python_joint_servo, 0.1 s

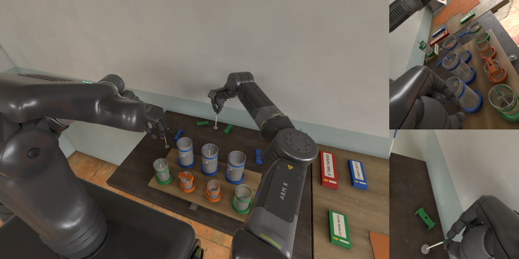R joints 93 12 -80 53 91 -57 -12, 662 10 126, 4 5 -100, 63 77 7, 0, tips 15 37 124, 16 53 125, 7 44 73, -10 40 65, -21 39 58. L joints 76 57 -52 119 105 -73 -17, 389 141 173, 2 -10 -99, -22 97 -10, 4, tips 15 -33 124, 15 -61 126, 7 -44 74, -10 -40 66, -22 -40 59. Torso joints 253. Base. Camera -5 -198 652, 66 32 -68, 39 -92 -6
right.servo_j([1.629, 0.209, -1.392, 0.925, 1.593, -0.999, -0.213])
right.gripper.move(0.000)
right.move_thumb(0.015, 0.037, 0.124)
right.move_index(0.016, 0.053, 0.125)
right.move_middle(0.007, 0.044, 0.073)
right.move_ring(-0.010, 0.040, 0.065)
right.move_little(-0.021, 0.039, 0.058)
left.servo_j([1.332, 1.003, -0.913, 2.085, 1.832, -1.277, -0.297])
left.gripper.move(0.004)
left.move_thumb(0.015, -0.033, 0.124)
left.move_index(0.015, -0.061, 0.126)
left.move_middle(0.007, -0.044, 0.074)
left.move_ring(-0.010, -0.040, 0.066)
left.move_little(-0.022, -0.040, 0.059)
torso.move(0.253)
base.move(0.000, 0.000, 0.000)

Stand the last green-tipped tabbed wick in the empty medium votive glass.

right.servo_j([1.701, 0.228, -1.376, 0.933, 1.674, -1.078, -0.275])
right.move_thumb(0.015, 0.039, 0.124)
right.move_index(0.016, 0.051, 0.125)
right.move_ring(-0.010, 0.040, 0.064)
right.move_little(-0.021, 0.039, 0.059)
left.servo_j([1.368, 0.985, -0.929, 1.955, 1.761, -1.296, -0.264])
left.move_middle(0.007, -0.044, 0.073)
left.move_ring(-0.010, -0.040, 0.065)
left.move_little(-0.021, -0.040, 0.060)
torso.move(0.252)
